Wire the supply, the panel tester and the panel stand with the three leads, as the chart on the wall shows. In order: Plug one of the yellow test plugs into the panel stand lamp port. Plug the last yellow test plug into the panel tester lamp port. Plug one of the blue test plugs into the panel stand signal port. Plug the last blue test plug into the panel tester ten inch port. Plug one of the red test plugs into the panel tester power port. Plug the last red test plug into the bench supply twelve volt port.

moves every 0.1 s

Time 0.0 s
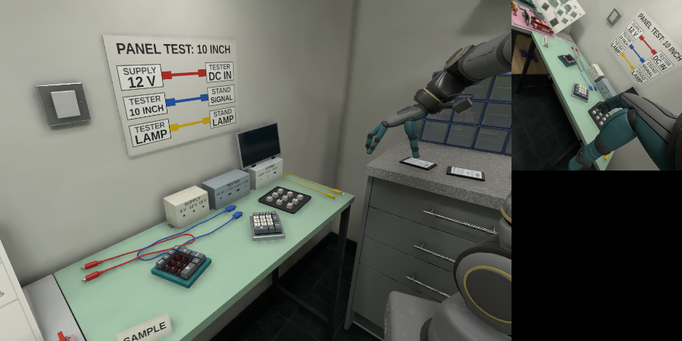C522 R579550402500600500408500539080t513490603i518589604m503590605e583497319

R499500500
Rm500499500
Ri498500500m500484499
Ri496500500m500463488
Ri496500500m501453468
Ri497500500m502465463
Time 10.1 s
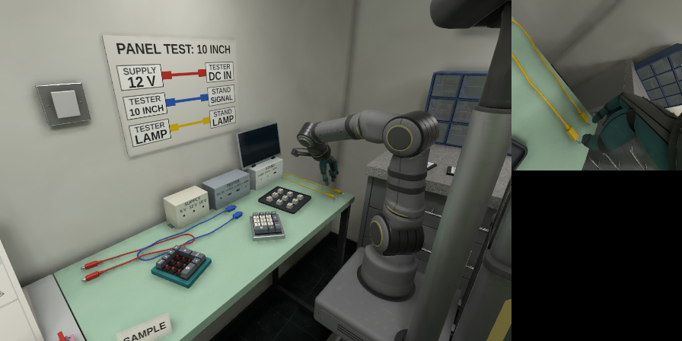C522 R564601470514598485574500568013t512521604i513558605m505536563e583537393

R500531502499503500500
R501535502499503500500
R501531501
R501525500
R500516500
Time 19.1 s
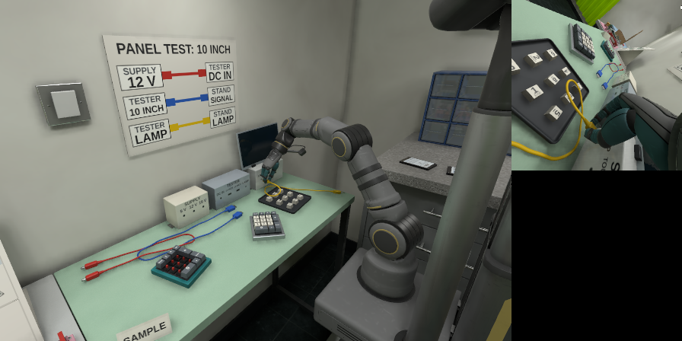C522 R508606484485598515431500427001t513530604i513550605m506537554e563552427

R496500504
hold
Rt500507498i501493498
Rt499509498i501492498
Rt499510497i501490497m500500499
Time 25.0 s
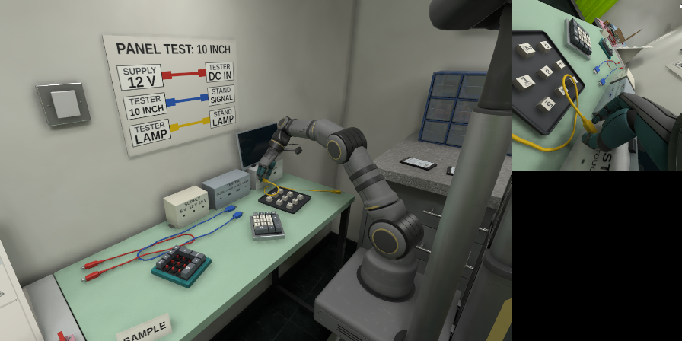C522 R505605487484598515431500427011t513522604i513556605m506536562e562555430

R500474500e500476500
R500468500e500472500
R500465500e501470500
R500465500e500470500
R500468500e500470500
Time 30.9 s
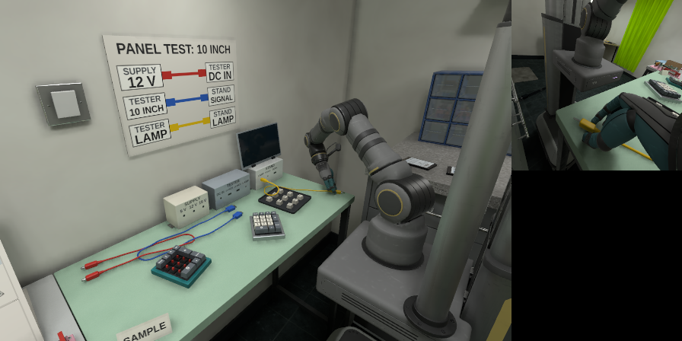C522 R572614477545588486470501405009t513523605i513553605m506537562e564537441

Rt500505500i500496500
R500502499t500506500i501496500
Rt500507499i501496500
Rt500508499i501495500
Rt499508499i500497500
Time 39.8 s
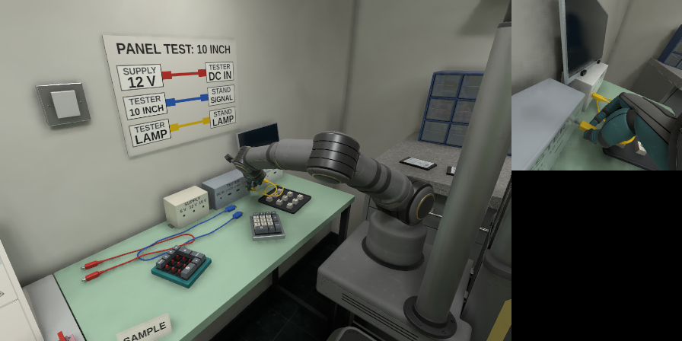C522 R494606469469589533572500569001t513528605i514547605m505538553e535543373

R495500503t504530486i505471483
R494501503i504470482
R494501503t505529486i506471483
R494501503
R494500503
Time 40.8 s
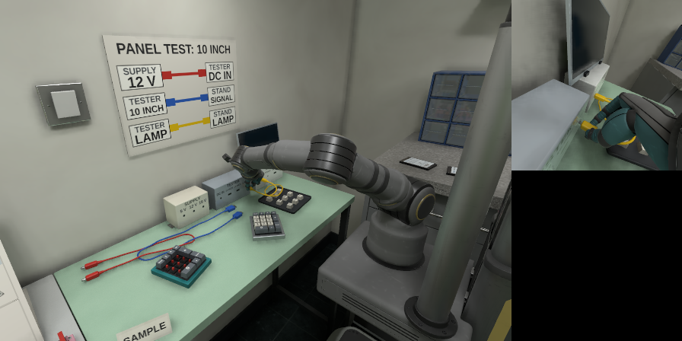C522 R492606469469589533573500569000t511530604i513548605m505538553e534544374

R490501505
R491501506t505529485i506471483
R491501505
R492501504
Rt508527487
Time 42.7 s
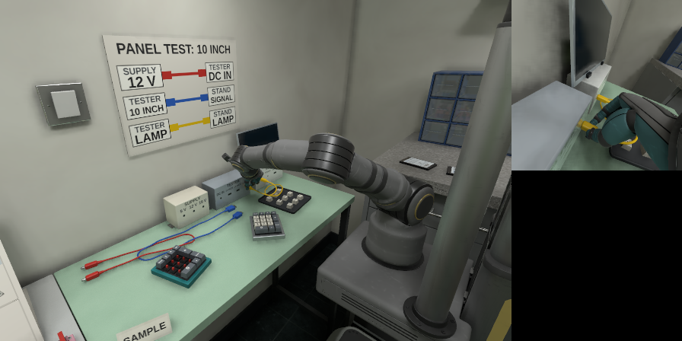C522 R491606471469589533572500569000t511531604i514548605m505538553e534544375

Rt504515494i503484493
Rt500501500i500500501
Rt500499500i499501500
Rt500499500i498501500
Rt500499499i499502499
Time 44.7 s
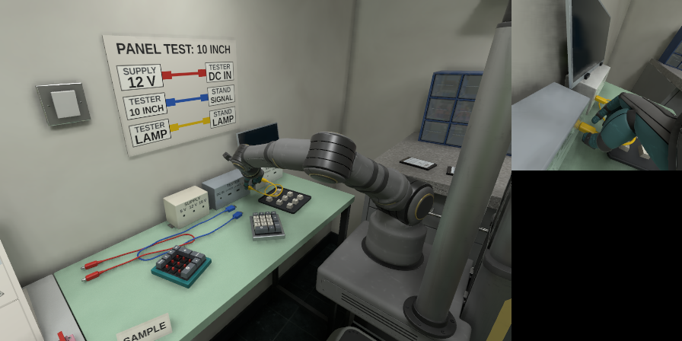C522 R492604470469589533572500569011t513523604i513557605m505536562e535542374

R513477489497491497500
R512480491496485495500
R511483492495480494500t500496500i500503500
R512483492494475492500t500494500i500505500
R512483490494471491500
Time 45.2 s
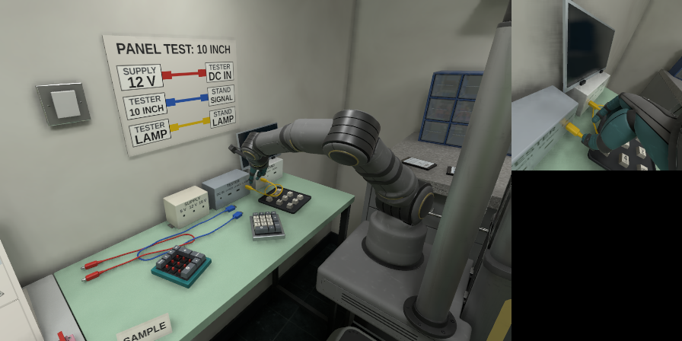C522 R497596466468592523558500581015t513520604i513559605m505537562e544532373

R512483487494468489500
R510484484495466488500
R506487481495465487500
R501490479496465486500
R497494477498465486500
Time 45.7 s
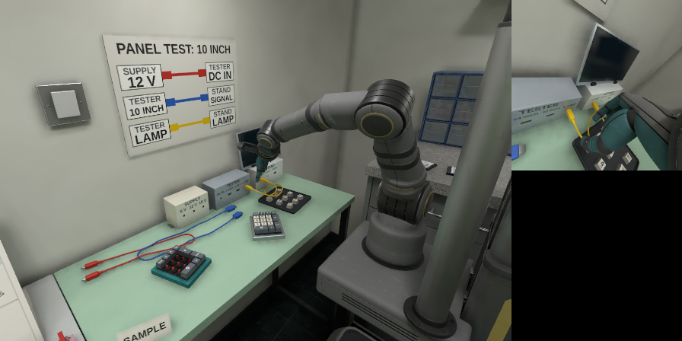C522 R500590459477597505519500598019t513517604i513562605m505537562e559520377

R492496477499465486500
R489499476500465487500e525487517
R487500476501465487500e521490518
R485502477503465487500e517492517
R484503477504465487500
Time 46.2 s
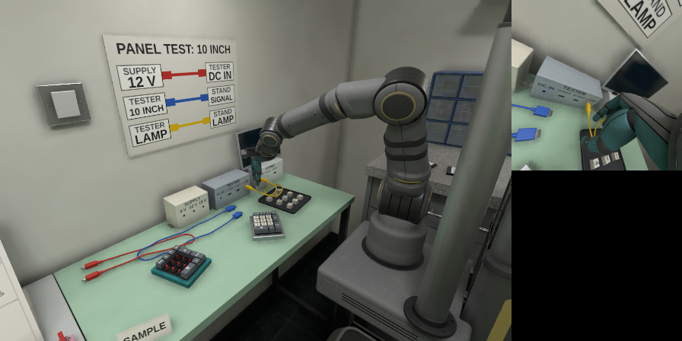C522 R497590450494600499474499597019t513517604i513562605m505537562e568515382

R482505478505465488500
R482506479506466488500
R482508481506467489500
R483508483507469490500
R484509486506473492500
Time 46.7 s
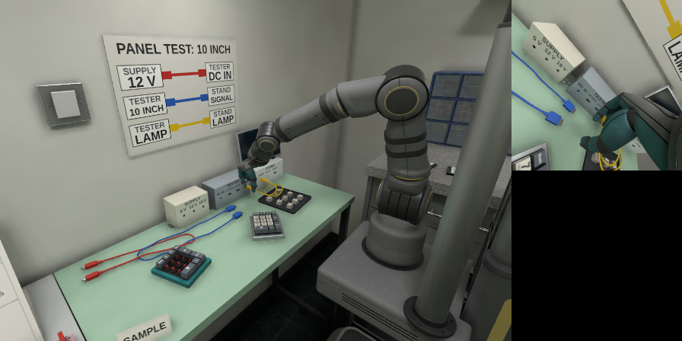C522 R491592442509599508435500576019t513517604i513562605m505537562e569514386

R484509488506477494500
R482512490505482496500
R480514491503487497500
R480516494
R481516496
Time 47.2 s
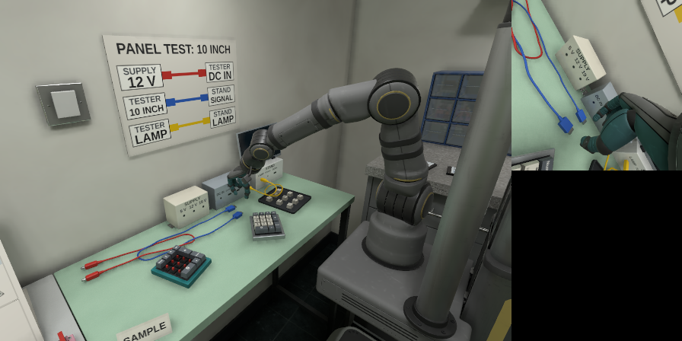C522 R485597438512598517419500559019t513517604i513562605m505537562e564516384

R487512498500498500500
hold
hold
hold
hold
R500500501
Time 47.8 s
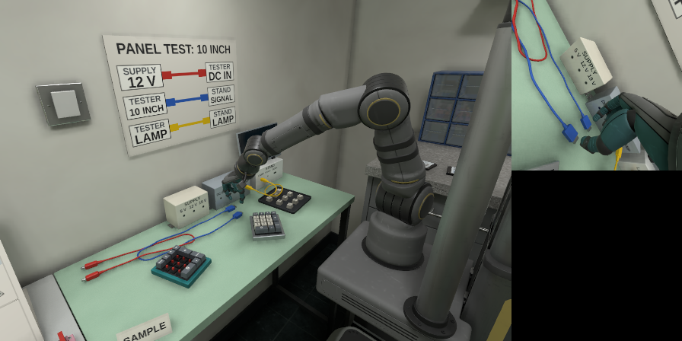C522 R481600437512598517418500558019t513517604i513562605m505537562e560518383

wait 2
R499511500500501500500
R499522500
R499533499500502500500
R499537500
R500534500
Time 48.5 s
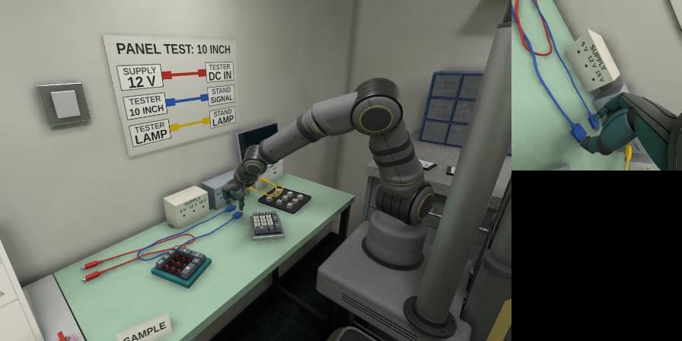C522 R481607437512598517419500559019t513517604i513562605m505537562e556521381

R501527501
R501518501
hold
hold
Rt500503500i500497500
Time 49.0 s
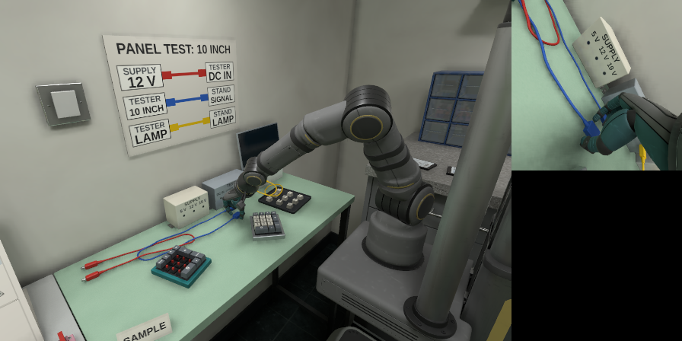C522 R481614437512598517419500559019t513517604i513561605m505537562e552523380

Rt500505500i500495500
hold
Rt500505500i500494500
Rt500504500i500493500
Rt500504500i500493499
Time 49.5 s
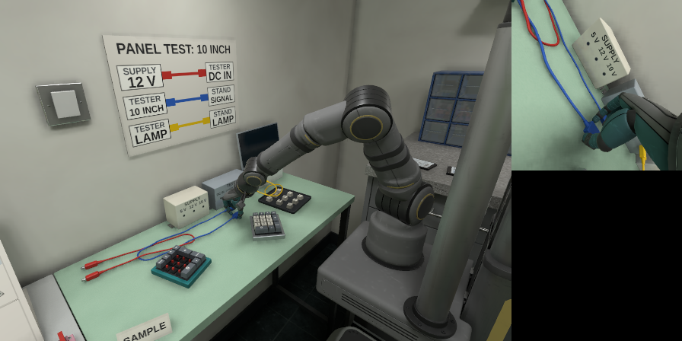C522 R480614437511598517419499559012t513523604i512559606m505537562e552523380

Rt500504500i501491499
Ri501491499
Rt500504500
Rt500501500i501495499
Rt501506498i502490497m500500499
Rt501511496i502485495m500500497
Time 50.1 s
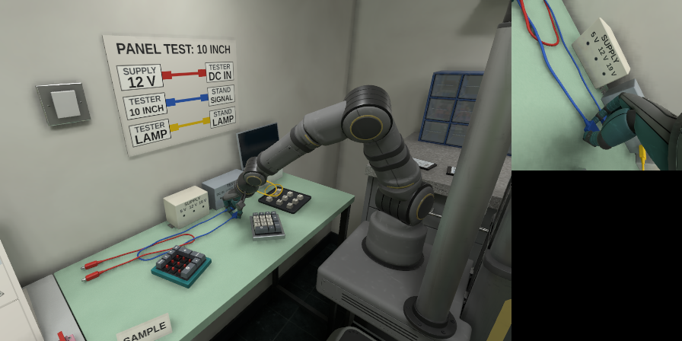C522 R480614437512598517419499559007t513526605i512555606m505537562e552523380

Rt501513496i502484495
Rm500500497
Rm500500497
hold
Rm500500497
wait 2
R501489500m500500498
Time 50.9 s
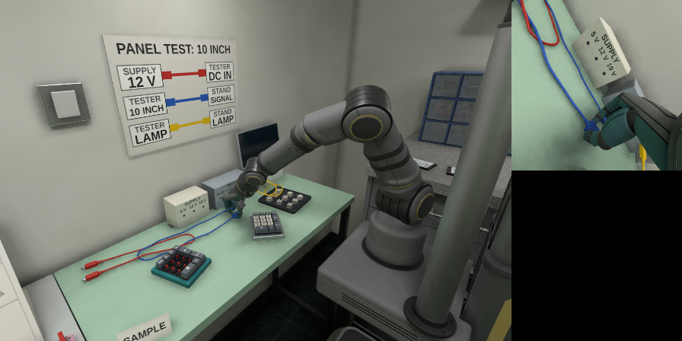C522 R481614437512598517419499559006t513527604i513554606m505537556e552523380

R501475500
R502456499500497500500e529482510
R504443499500493500500t501509497i502490497m500501498
R507435498500486500500t501505498i501493498m500501499
R511432499500479500500t501506498
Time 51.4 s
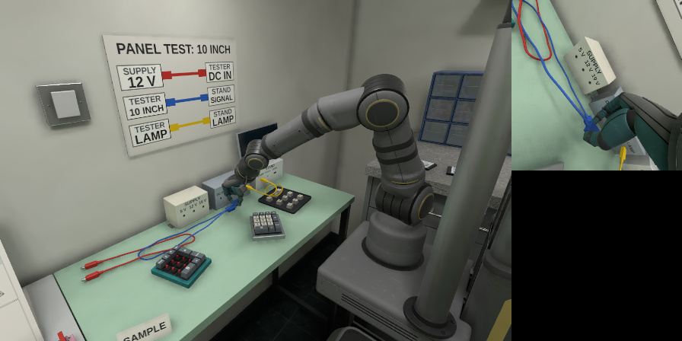C522 R481600436511598518416499554007t513526604i513554605m505538553e562517384

R520433506500473500500t501508498i501491498
R529438516500469500500t501510497i502490497
R540451531500468500500t501512497i502489497
R547466543500467500500t501513496i502488496e565503553
R552482551499467501500t501514496i502486496e561512556
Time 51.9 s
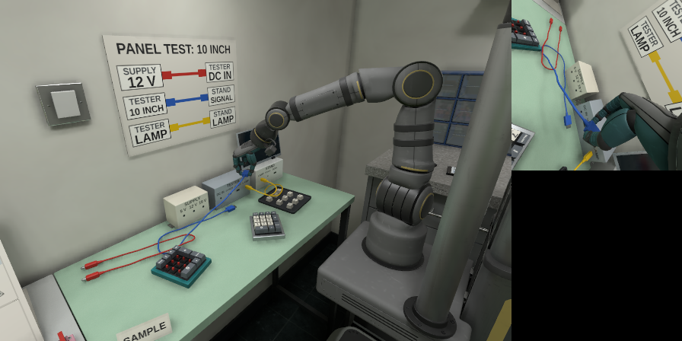C522 R491578443503598521402499520007t513526604i513553606m505538553e586512403

R554494556499466501500
R554502558499466500500
R554506559500465500500t501513496i502486495
R554508559500466500500
R554509559500466500500
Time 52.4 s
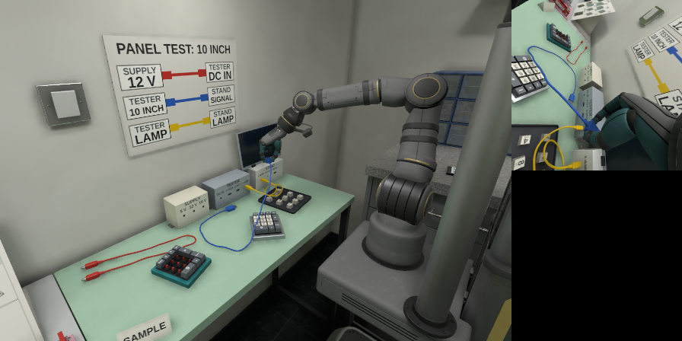C522 R511576464493598519403498477007t513526604i513553606m505538553e606523426

R553513560500466500500
R550518559500466500500
R543529555499467500500
R534539549499469500500
R521550539500474499500
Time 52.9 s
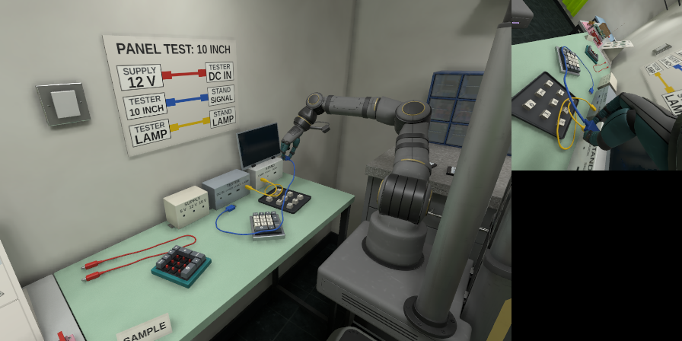C522 R528584485485598514421497438007t513526604i513553605m505538553e611542444

R508556530500479499500
R498554523500486499500
R491548520
R488535518t501511497i502488497m500500499
R487522516t501512496i502487496
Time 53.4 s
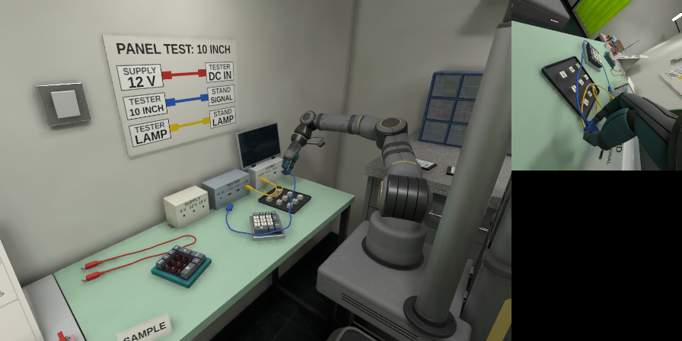C522 R528603495483598510435497424007t513526604i513554606m505538553e603555454

R490512511t500508498i501491498
R494505506501500500500t500505499i501493498m500500501
hold
R499500501m500500502
Rt500507498
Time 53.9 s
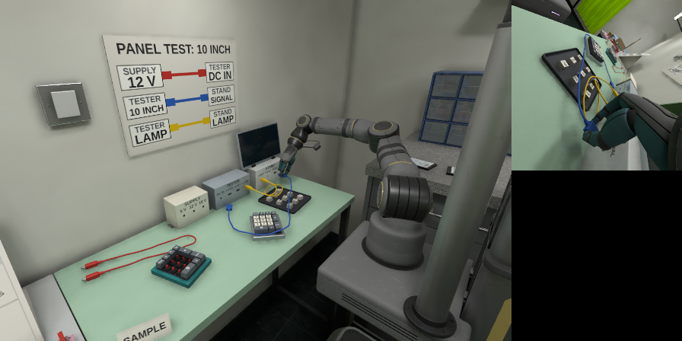C522 R526606498483598511435497424008t514525604i513554606m506538553e599557455

hold
hold
R496498503500497500500
R493497505500494500500
R491498506
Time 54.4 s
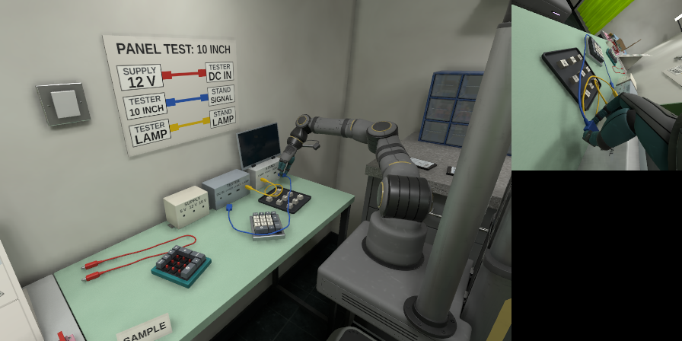C522 R525605498483598511436497423007t514526604i513554606m506538554e597558456

R493499505500496499500
R495499504
R496499504
R495499505
R495500505
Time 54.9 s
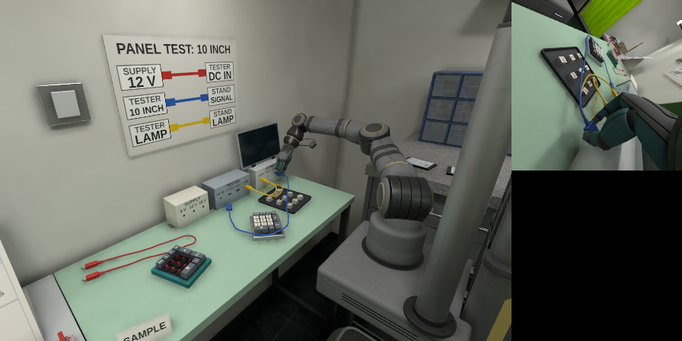C522 R523605500483598510439498421007t514526604i513554606m506538554e592559457

R495500504t499506498
Rt498506498i501492498
Rt497507498i501490497
Rt497509498i501489497m500500499
Rt497510497i502488496
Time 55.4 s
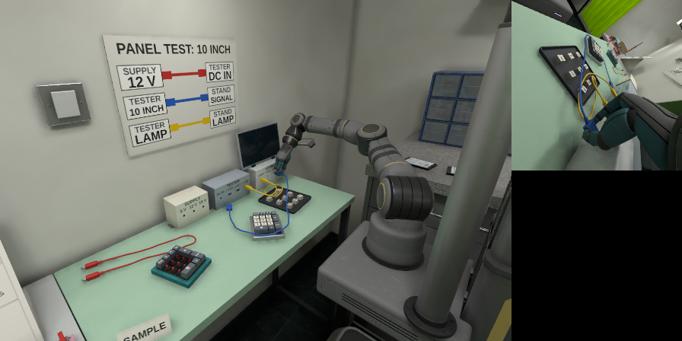C522 R522605500484598510439498421007t515526604i513554606m506538554e591559457

Rt497511497i502486496
Rt497512496i502485495m500500499
hold
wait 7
R499501503t497520492i504478491m500500501
R498501504t499527488i506470486
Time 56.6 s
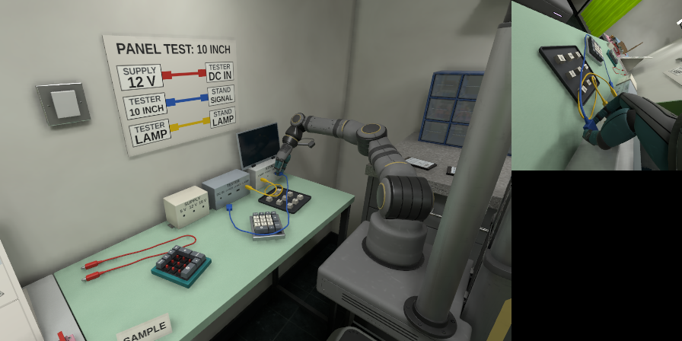C522 R522605501484598510439498421006t515527604i513554605m506538553e591559457

R497501505t499528487i506470485
R496501506
R496501506m500500499
R496501506
R496502507
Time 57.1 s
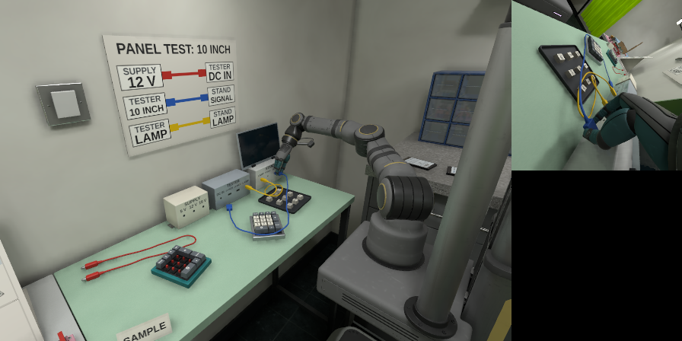C522 R521605501484598510439498421005t515528604i513554606m506538553e589560457

R495502507501500501500
R495502508
R494502508t500526488
R494502508
R495501507
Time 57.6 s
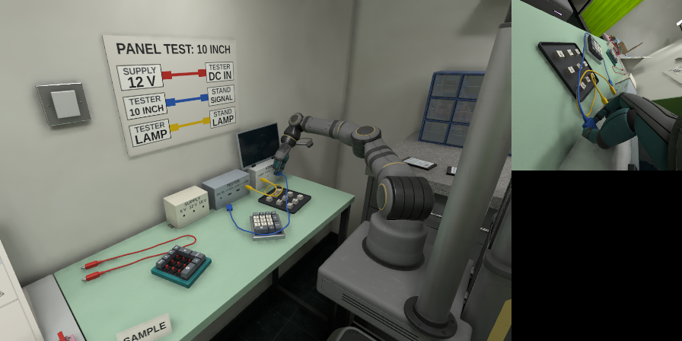C522 R520605503483598510440497420005t517528604i513554606m506538552e587561457

R495501507
R495501508
R495501507
hold
R497501504
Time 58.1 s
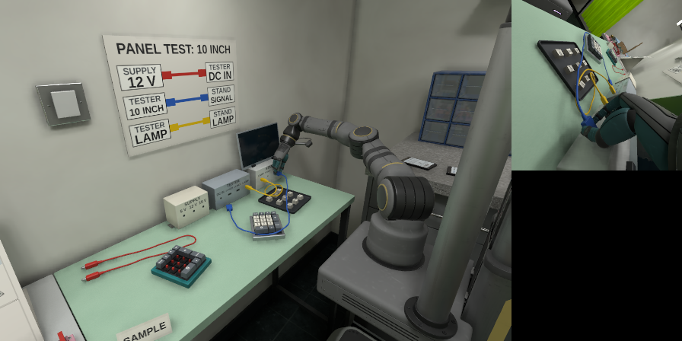C522 R520605503483598510440498420004t520529603i513554606m506538552e584562458

R498500502
R499500500
R499500499
R500500499
R500500499t497526487
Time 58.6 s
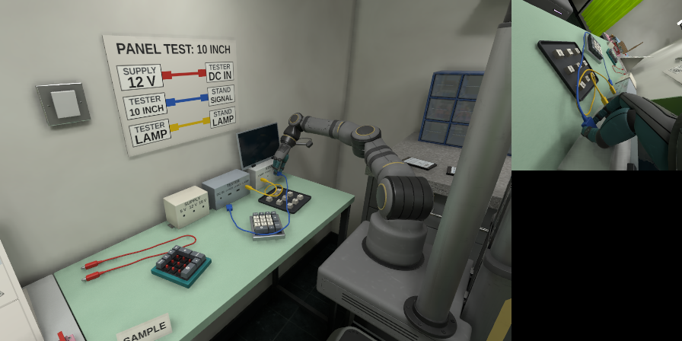C522 R520605503483598510440498420004t519529604i513554605m506538552e587561457

hold
hold
R499499500
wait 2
Rt499514495i503484495
Rt500501500i500499500
Rt500499500i500501500
Rt500499500i500501500
Rt499499500i500502500
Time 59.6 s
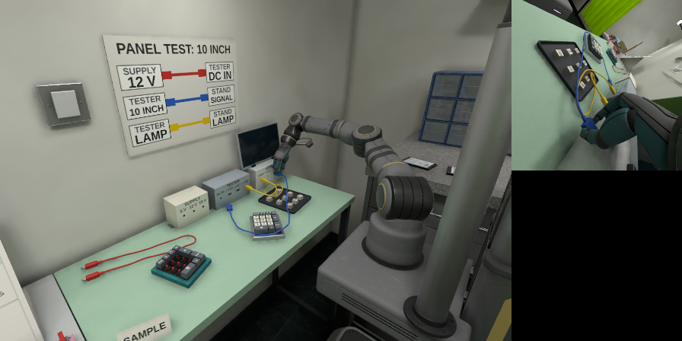C522 R520605503483598510439498421009t519526604i513556606m506538552e587560457

Rt499498500i500502500
Rt497493500i500505500m500499504
Rt495492500i500503500m500500505
Rt495495500m500500506
Rm500500505
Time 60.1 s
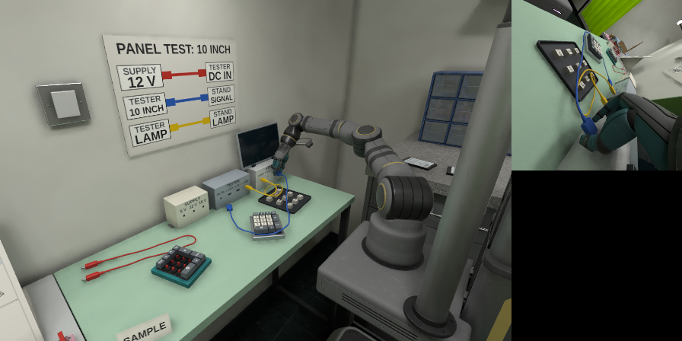C522 R520605503483598510439498421017t514518604i513560606m506537558e587561457

Rm500500504
Rm500499503
Rm500500502
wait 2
R503490498
R505479495
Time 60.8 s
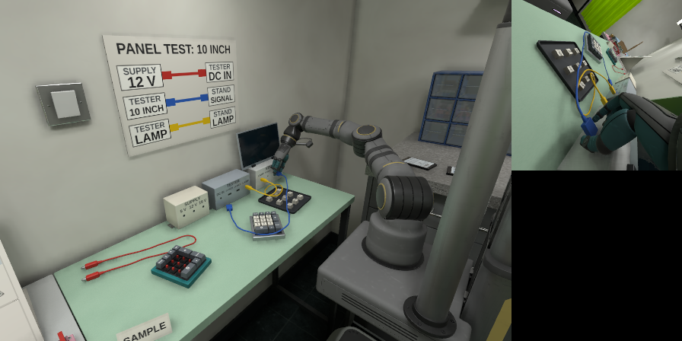C522 R520605503483598510439498421018t513518604i513560606m506537562e587560457

R510466491
R514459487
R516458484e521479491
R516462484
R511474488
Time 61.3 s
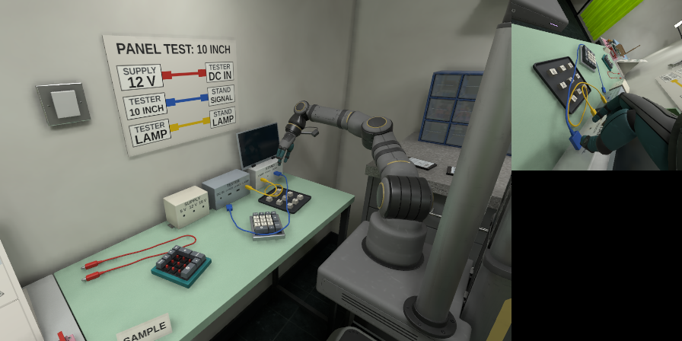C522 R525592498483598511439498421018t513518604i513560606m506537562e594553454

R506485493
hold
hold
hold
hold
B500504500
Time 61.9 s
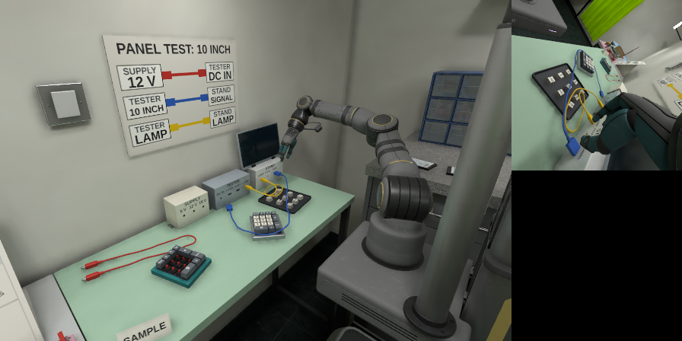C522 R526588496483598510439498421018t513518604i513560606m506537562e596551453

B500515500
B500532500
B500546499
B500555499
B500557500
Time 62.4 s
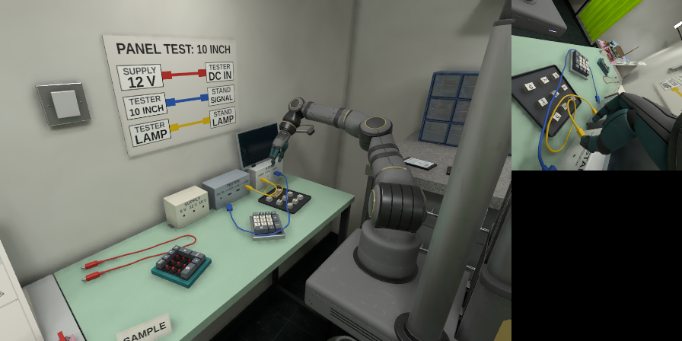C522 R515588485483598510439498421018t513518604i513560606m506537562e585551441

B500553500
B500543500
B500527500
hold
hold
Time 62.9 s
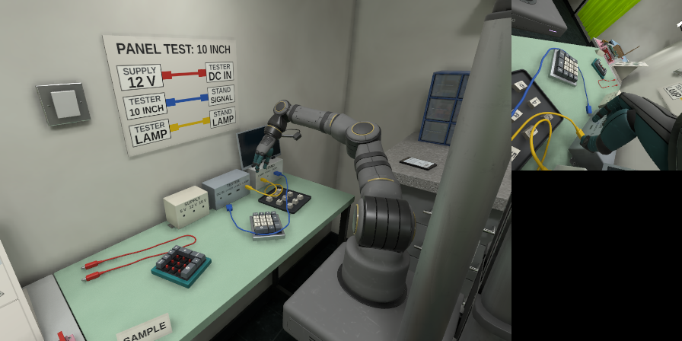C522 R502588471483598511439498421018t513518604i513560606m506537562e572551428

hold
hold
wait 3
R500499500
Re499503500
Re497506499
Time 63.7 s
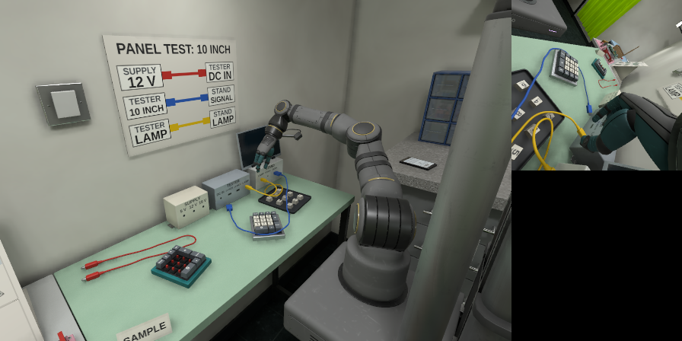C522 R503588472483598510439498421018t513518604i513560606m506537562e572551428

Re496510499
Re494512498
Re492515498
Re491518498
Re489520498
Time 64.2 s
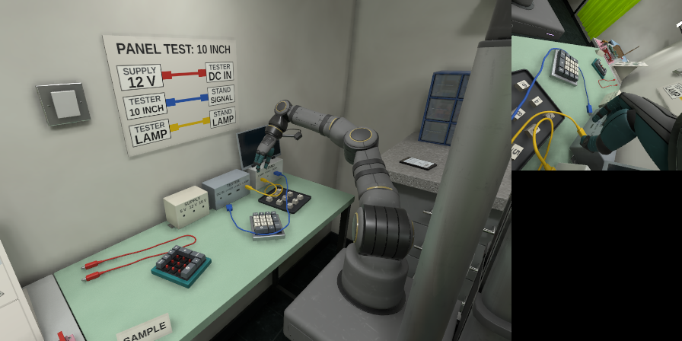C522 R503588472483598511439498421018t513518604i513560606m506537562e570556428

Re488522498
Re486522498
Re485523498
Re483523498
Re483521498
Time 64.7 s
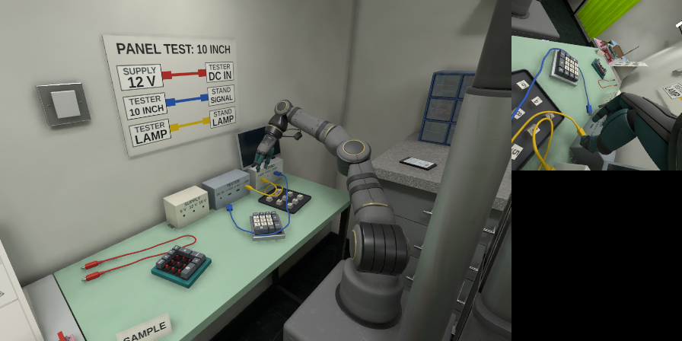C522 R503588472483598510439498421018t513518604i513560606m506537562e566564427

Re484519498
Re485516498
R500501500
Re491509499
hold
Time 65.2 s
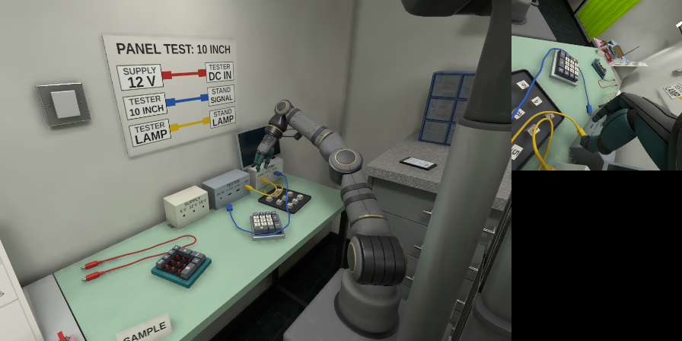C522 R503588471483598510439498421018t513518604i513560606m506537562e561570426

hold
hold
hold
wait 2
Re498493496
Re496489493
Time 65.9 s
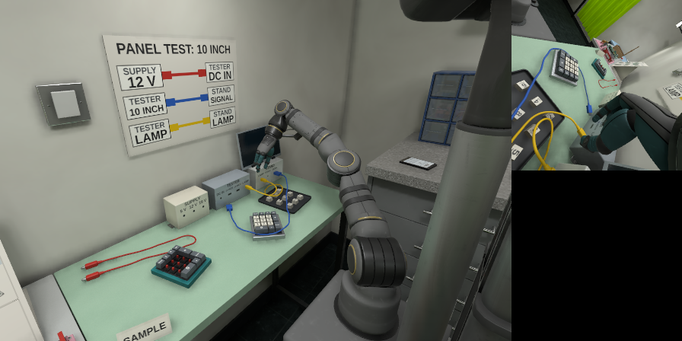C522 R503588471483598510439498421018t513518604i513560606m506537562e560570426

Re494486491
Re493487491
Re492488492
Re491489492
Re490490492
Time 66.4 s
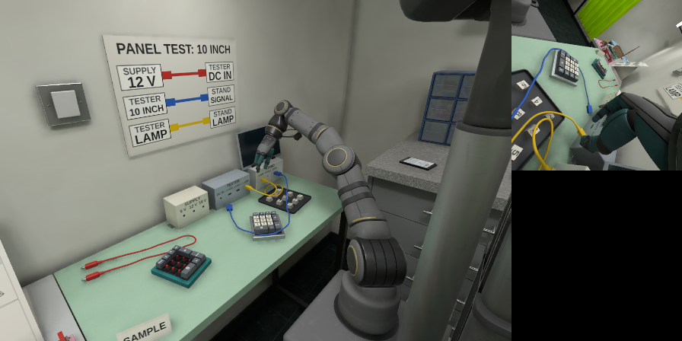C522 R503588471483598510439498421018t513518604i513560606m506537562e557566423

Re489491492
Re489492493
Re489494493
hold
hold
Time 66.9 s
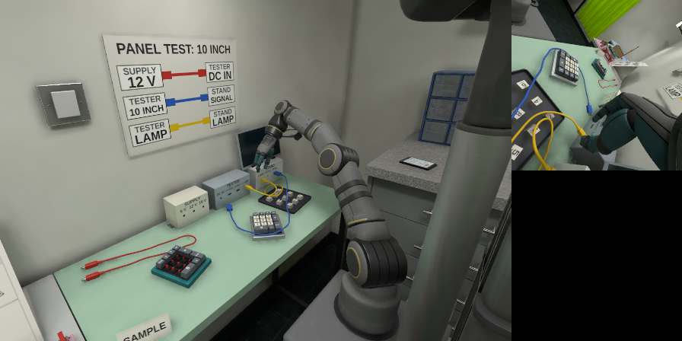C522 R503588471483598510439498421018t513518604i513560606m506537562e553563420

hold
hold
hold
hold
R505499491t499503500i500496499
R510498481500501500500t499504500
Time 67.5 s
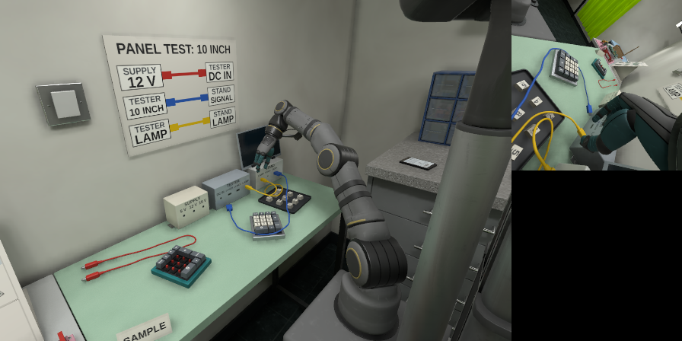C522 R503588471483598510439498421017t513519604i513559606m506537562e553562419

R514498474499505499500t500504500
R514498472499510498500t501506499i501493499
R514498473498516497500t500501500i500499500
R514498473497521496500t500506499i500495499
R515498471495527496500t501514496i502487496m500500497
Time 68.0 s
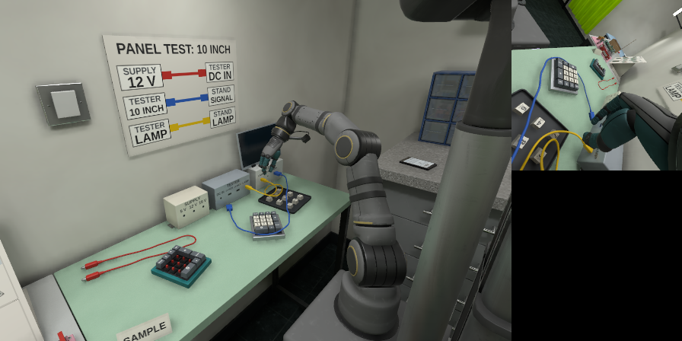C522 R508587462486598511429498429008t513524604i513553605m506537562e561548405

R517499468494531495500t500501500i500499500m499500500
R518500465493535495500t499494502i499506502
R519502464493536495500
R518504465493536496500t500495501i499505501m500500501
R517507468493534497500
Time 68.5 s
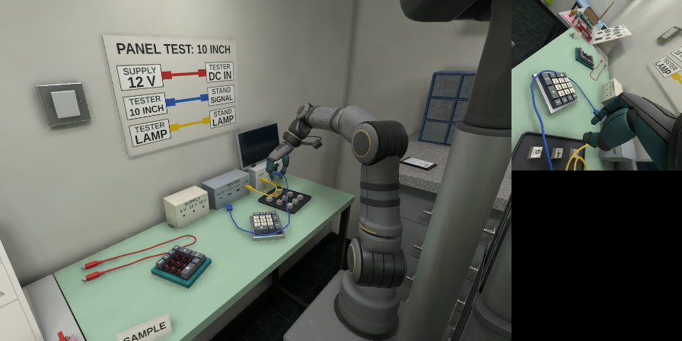C522 R515587449496600507406499465009t512523605i513554605m505537562e562539383

R515509472493529498500
R513511476494525498500
R512514479495518499500
R511517480497513499500
R510519482
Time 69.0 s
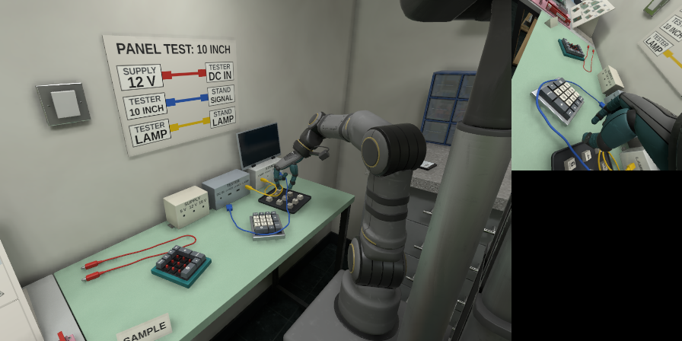C522 R521592439500600501400500496010t513523604i513555605m505537562e560537367

R508518485499504500500
R505513491
R503508495
hold
hold
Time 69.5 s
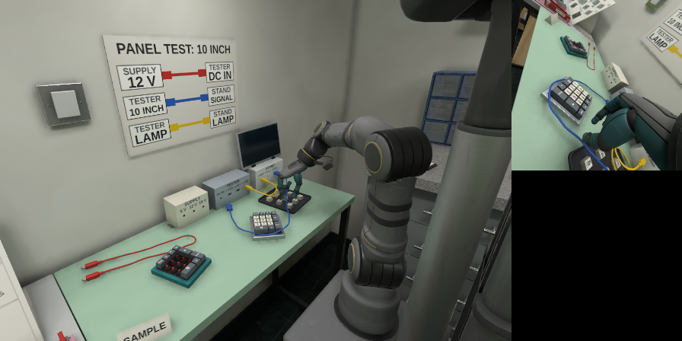C522 R523596435500600500400500500010t513523604i513555605m505537562e560537362

hold
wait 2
R500510498500499499500
R500520494500497499500
R500530492500496499500
R500533491500496500500
